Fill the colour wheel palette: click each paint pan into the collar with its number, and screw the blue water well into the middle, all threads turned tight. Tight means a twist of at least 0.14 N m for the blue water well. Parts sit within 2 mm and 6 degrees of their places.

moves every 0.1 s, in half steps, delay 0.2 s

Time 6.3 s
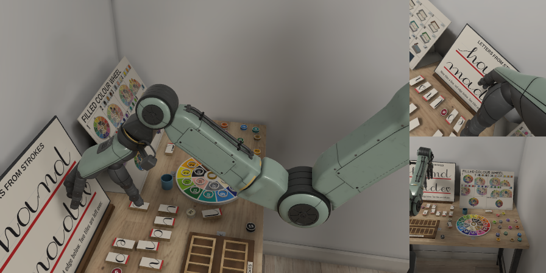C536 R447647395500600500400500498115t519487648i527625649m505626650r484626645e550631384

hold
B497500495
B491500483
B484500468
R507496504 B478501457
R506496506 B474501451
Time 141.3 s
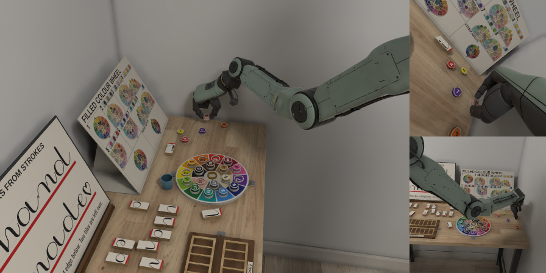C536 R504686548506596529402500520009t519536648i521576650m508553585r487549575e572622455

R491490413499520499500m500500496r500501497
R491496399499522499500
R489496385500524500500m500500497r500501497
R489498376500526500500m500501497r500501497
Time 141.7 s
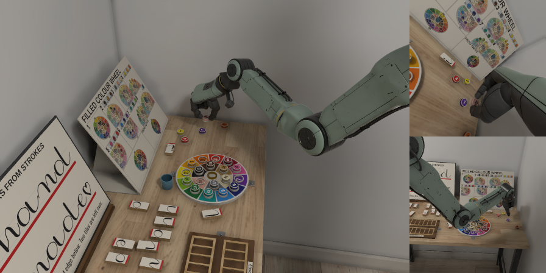C536 R503680529510596528406500534009t519536648i521576650m508553579r487550571e575635436

R488500375499528499500
R488504375499528499500m500501498r500501498
R488506375499528499500
R489508376499528499500
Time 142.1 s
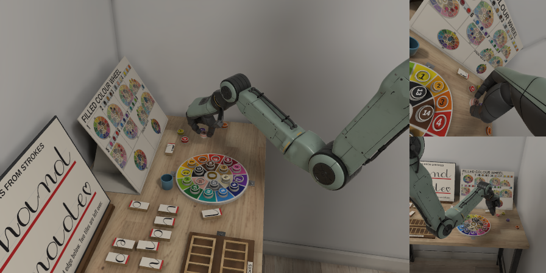C536 R501679505515595526414500551009t519536648i521576650m508554576r487551568e579641421

R489508376499526499500
R489516385499524499500
R491528402499520499500
R493538436499514499500
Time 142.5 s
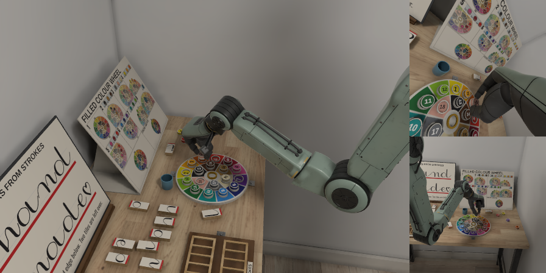C536 R499681478520595522426500567009t519536648i521576650m508554575r487551567e585645407

R497542473
R499534496
R500520500499500501500
R500508500
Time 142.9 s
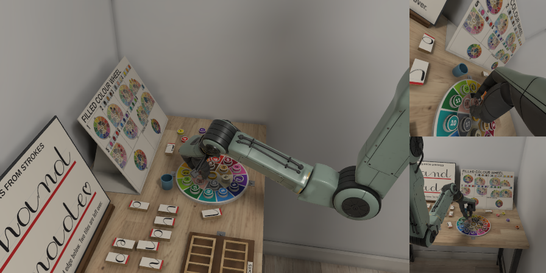C536 R498689466522595521432500573009t519536648i521576650m508554575r487551567e588646402

hold
R500502500
hold
hold
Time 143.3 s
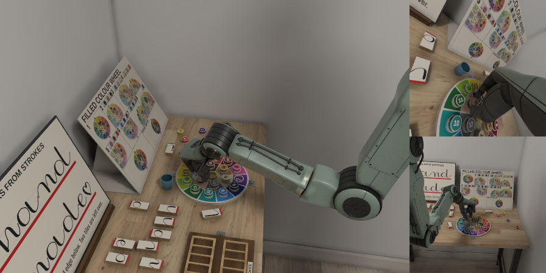C536 R498691466522596520432500573009t519536648i521576650m508554575r487551567e588646402

hold
R501502499t502511497
R500506497
R499510499
R500510500
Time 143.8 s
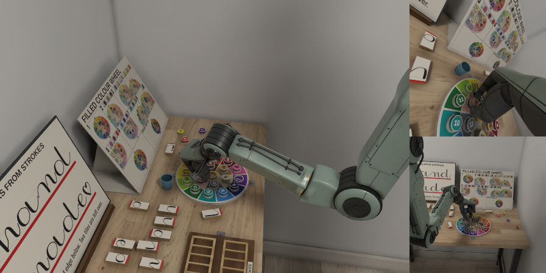C536 R499691466522596520432500573009t520536648i521576650m508554575r487551567e588646402

R500506500
R500504500
hold
hold
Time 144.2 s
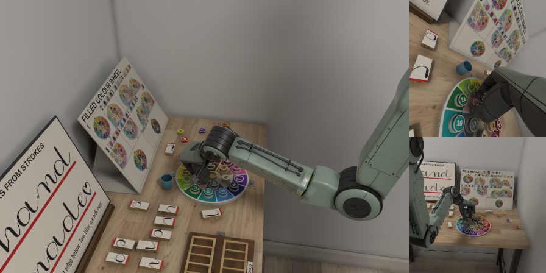C536 R498693466522596520432500573009t520537648i521576650m508554575r487551567e588646402

R500504500t502515495i502485495m500500501r500500501
R500508500t504530489i505471488m500499502r500500502
R500510500t506544479i508458478
R500512500r499500500
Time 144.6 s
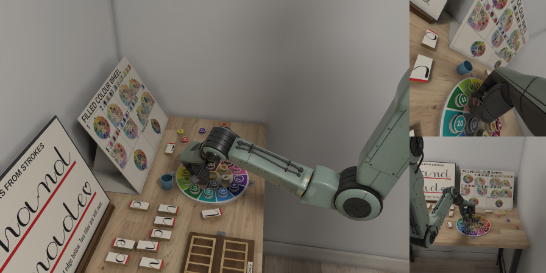C536 R498693466522596520432500573009t520537648i521575650m508554576r487551568e588646402

R500516500t507545479i509458478m500501499r500500499
R501522501i508458478
R501530501
R501536501t507544479
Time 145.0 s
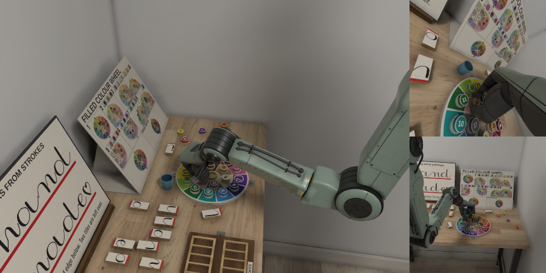C536 R498694466521596521432499573007t518538648i521574649m508554577r486551568e588646402

R503542503
R503544503
R503532503
R504520504
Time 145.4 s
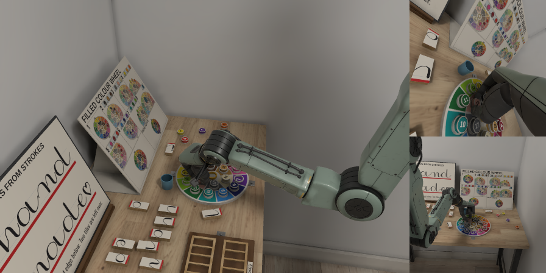C536 R498694466520596521432498573008t516537648i521573649m508554576r486551568e588646402

R504504504
R506492503
R503492503
R503492503
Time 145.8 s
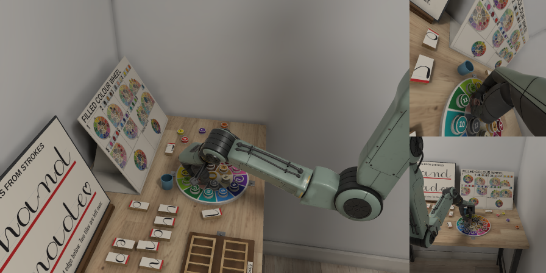C536 R498694466521596520432500573008t517537648i522573649m508554576r486551568e588646401

hold
hold
R501496501t505535486i506467486
Rt501513497i501488497
R503498503t501500500i501500500
